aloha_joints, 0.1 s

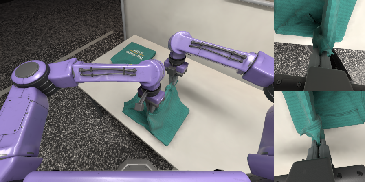R joints 103 39 78 93 -42 -114 -50, 518 -187 993, -9 -10 -99, 64 76 -14, 8. L joints 95 15 89 105 -49 -101 81, 367 -65 988, -9 -10 -99, -64 -76 13, 6. Torso joints 757. Base. Head 0 54. Camera 121 -2 1463, 58 0 -81, 0 -100 0
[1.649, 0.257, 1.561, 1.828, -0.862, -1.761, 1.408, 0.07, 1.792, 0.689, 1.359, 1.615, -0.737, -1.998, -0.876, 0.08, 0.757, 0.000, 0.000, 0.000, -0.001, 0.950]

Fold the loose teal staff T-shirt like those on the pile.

[1.576, 0.336, 1.554, 1.834, -0.926, -1.730, 1.318, 0.07, 1.731, 0.575, 1.352, 1.490, -0.773, -1.980, -0.894, 0.07, 0.757, 0.000, 0.000, 0.000, -0.003, 0.950]
